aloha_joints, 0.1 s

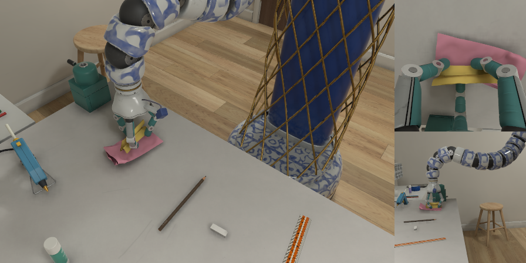R joints 25 10 -28 18 -50 -37 13, 761 -130 23, 0 0 -100, 93 -38 0, 40, tips 0 -28 147, 24 14 146, -24 14 147. Torso joints 588. Camera 1129 370 618, -56 -46 -69, -64 77 1
[0.436, 0.177, -0.496, 0.317, -0.873, -0.638, 0.223, 0.28, 0.000, -0.028, 0.147, 0.024, 0.014, 0.146, -0.024, 0.014, 0.147, 0.588]

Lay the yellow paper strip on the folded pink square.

[0.433, 0.177, -0.496, 0.318, -0.875, -0.640, 0.221, 0.28, 0.000, -0.029, 0.146, 0.024, 0.014, 0.146, -0.024, 0.014, 0.147, 0.588]
